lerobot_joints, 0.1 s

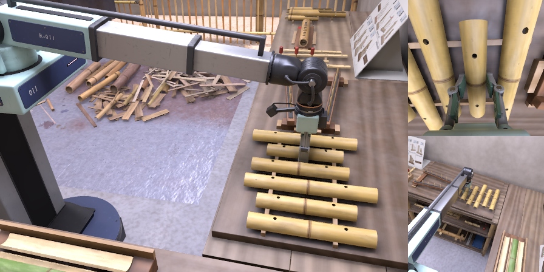R joints -1 82 232 166 0 -82 1, 899 12 46, 0 0 -100, 0 100 0, 41. Torso joints 623. Camera 889 -838 670, -25 79 -56, 96 26 -6
{"j1.pos": -0.8, "j2.pos": 82.0, "j3.pos": 232.1, "j4.pos": 165.7, "j5.pos": -0.1, "j6.pos": -82.1, "j7.pos": 0.9, "grip.pos": 42, "t1.pos": 623.0}

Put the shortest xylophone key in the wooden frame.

{"j1.pos": -1.3, "j2.pos": 85.0, "j3.pos": 229.3, "j4.pos": 163.5, "j5.pos": -0.1, "j6.pos": -85.1, "j7.pos": 1.3, "grip.pos": 1, "t1.pos": 623.2}
